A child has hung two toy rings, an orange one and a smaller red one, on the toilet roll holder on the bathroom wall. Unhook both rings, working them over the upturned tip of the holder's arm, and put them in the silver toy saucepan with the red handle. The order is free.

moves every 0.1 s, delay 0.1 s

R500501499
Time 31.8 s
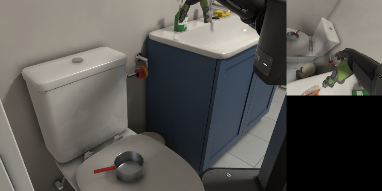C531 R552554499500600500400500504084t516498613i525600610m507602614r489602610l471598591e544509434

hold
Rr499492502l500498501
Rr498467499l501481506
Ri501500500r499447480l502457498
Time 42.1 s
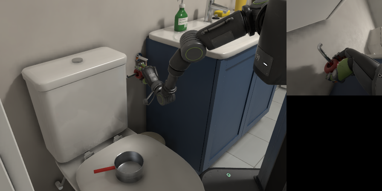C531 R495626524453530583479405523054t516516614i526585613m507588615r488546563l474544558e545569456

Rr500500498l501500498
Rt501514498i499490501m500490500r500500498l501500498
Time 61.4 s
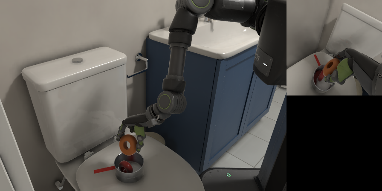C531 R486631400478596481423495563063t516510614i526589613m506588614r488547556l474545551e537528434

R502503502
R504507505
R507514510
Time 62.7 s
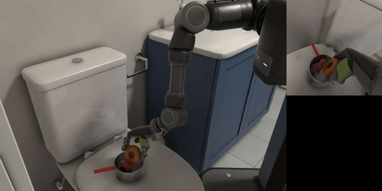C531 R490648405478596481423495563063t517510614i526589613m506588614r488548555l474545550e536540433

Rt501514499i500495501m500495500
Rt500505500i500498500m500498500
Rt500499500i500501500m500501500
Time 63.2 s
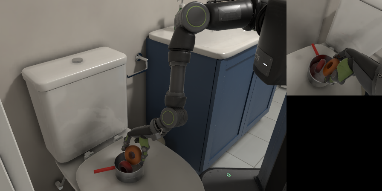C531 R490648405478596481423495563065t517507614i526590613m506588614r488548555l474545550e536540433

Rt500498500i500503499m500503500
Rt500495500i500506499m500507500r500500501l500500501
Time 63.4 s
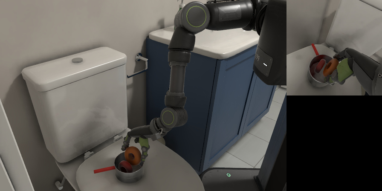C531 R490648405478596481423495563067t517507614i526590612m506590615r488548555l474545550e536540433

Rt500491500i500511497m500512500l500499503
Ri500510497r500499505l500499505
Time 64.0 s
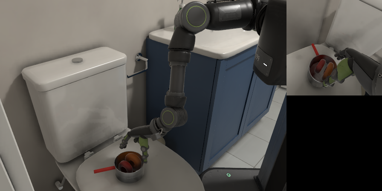C531 R490648405478596481423495563084t516498614i526600610m507602615r488546561l474544555e536540433

R500498500r500500502
R500495500
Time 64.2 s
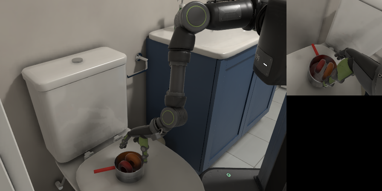C531 R490648405478596481423495563084t516498614i526600609m507602615r488546563l474544557e536540433

R501487500
R501478500
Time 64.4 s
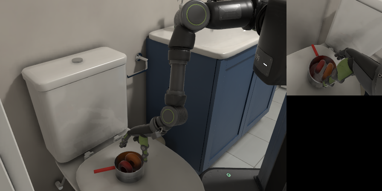C531 R490646405478596481423495563084t516498614i526600609m507602615r488546563l474544558e536539433

R503468501
R508462502
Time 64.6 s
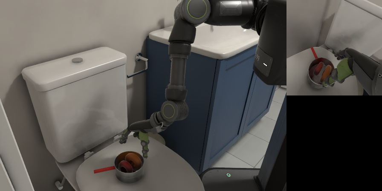C531 R490640405478596481423495563084t516498614i526600609m507602615r488546563l474544558e536535434

R517459506
R524460509
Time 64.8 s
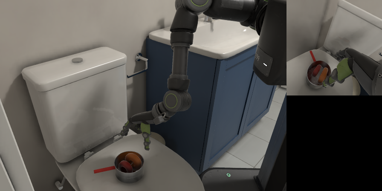C531 R492631406478596480423495563084t516498614i526600609m507602615r488546563l474544558e537527436

R525465509
R522471508
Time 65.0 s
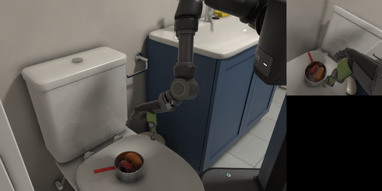C531 R498622408478596480423495563084t516498614i526600609m507602615r488546563l474544558e539518439

R516480505
R510488503
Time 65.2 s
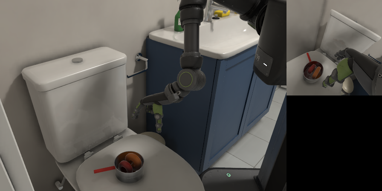C531 R502616409478596480423495563084t516498614i526600609m507602615r488546563l474544558e542511442

R505496502
hold
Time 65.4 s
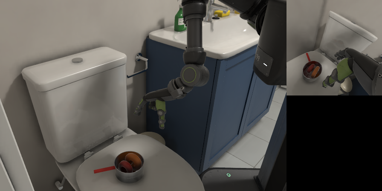C531 R503615410478596480423495563084t516498614i526600609m507602615r488546563l474544558e544509443

hold
hold
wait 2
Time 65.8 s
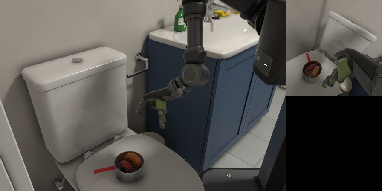C531 R504614410478596481423495563084t516498614i526600609m507602615r488546563l474544558e544508444

R500501499
hold
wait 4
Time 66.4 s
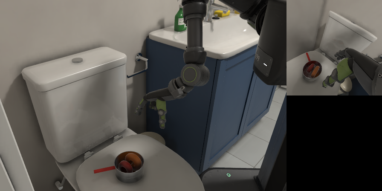C531 R504614410478596481423495563084t516498614i526600609m507602615r488546563l474544558e544508443

hold
hold
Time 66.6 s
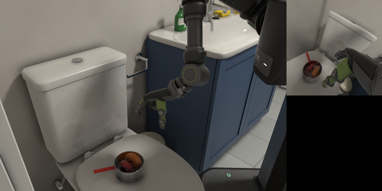C531 R504614410478596481423495563084t516498614i526600609m507602615r488546563l474544558e544508443

hold
hold
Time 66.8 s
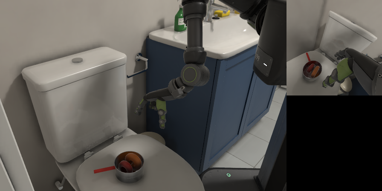C531 R504614410478596481423495563084t516498614i526600609m507602615r488546563l474544558e544508443

hold
hold
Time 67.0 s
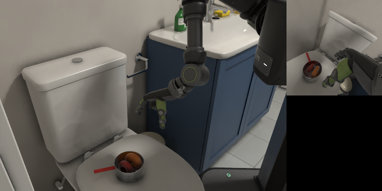C531 R504614410478596481423495563084t516498614i526600609m507602615r488546563l474544558e544508443

hold
hold
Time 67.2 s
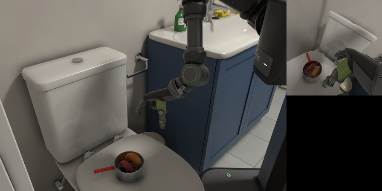C531 R504614410478596481423495563084t516498614i526600609m507602615r488546563l474544558e544508443

hold
hold
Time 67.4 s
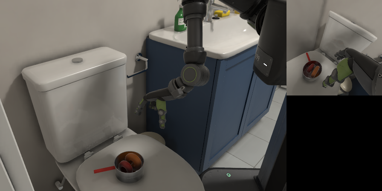C531 R504614410478596481423495563084t516498614i526600609m507602615r488546563l474544558e544508443

done
